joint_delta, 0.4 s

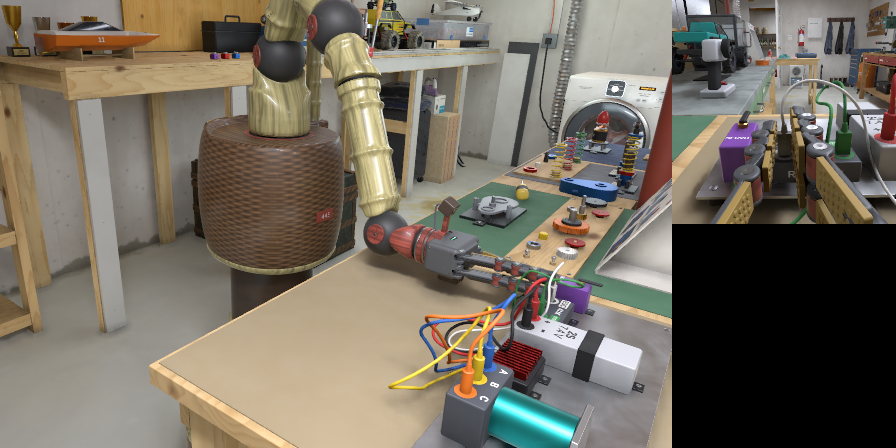R joints 23 32 78 41 149 64 13, 819 -197 67, 100 8 -1, 8 -100 3, 13. Torso joints 269. Base. Camera 1047 -957 418, -60 72 -35, 75 65 4

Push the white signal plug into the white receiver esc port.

R500499501501500500500511 B500500500
